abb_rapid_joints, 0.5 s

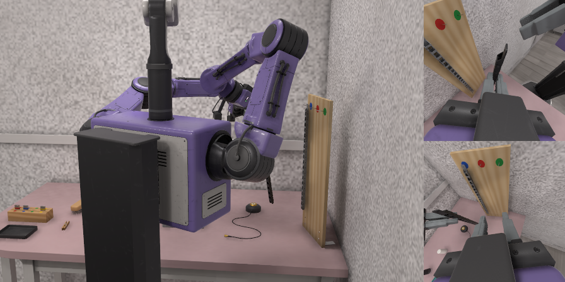R joints 162 11 58 115 -47 -101 146, 458 -87 466, 69 -45 -57, -55 -84 -1, 35. L joints 113 18 62 55 29 -95 -72, 575 -4 419, -30 -82 -49, -88 44 -20, 9. Torso joints 770. Base. Camera -835 -742 698, 81 54 -22, 55 -83 0
T_ROB_R: MoveAbsJ [161.5,11.3,58.0,114.9,-47.0,-100.8,146.0], vmax, fine, tool0;
T_ROB_R: g_MoveTo 35.4;
T_ROB_L: MoveAbsJ [113.3,18.3,61.7,55.0,28.8,-95.3,-72.1], vmax, fine, tool0;
T_ROB_L: g_MoveTo 9.2;
Set_torso [770.2];
Set_base [0.0,0.0,0.0];

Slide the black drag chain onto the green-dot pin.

T_ROB_R: MoveAbsJ [161.9,12.1,58.9,116.3,-46.6,-101.5,146.5], vmax, fine, tool0;
T_ROB_L: MoveAbsJ [112.7,7.6,63.7,53.0,29.3,-91.4,-70.9], vmax, fine, tool0;
T_ROB_L: g_MoveTo 0.0;
Set_base [0.1,0.0,0.0];
